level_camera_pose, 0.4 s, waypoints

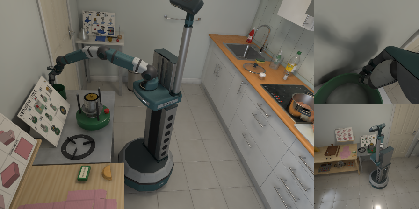R -737 974 1401, -9 91 -41, -68 25 69, 0, tips 16 40 124, 21 51 125, 4 53 124. Base. Camera 1070, 6 61 79, 99 -10 0
R316744600491591459432525569000t500500500i500500500m500500500 B500500500

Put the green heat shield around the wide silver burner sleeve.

R317721601491591459432525569000t506533482i497478488m500491495
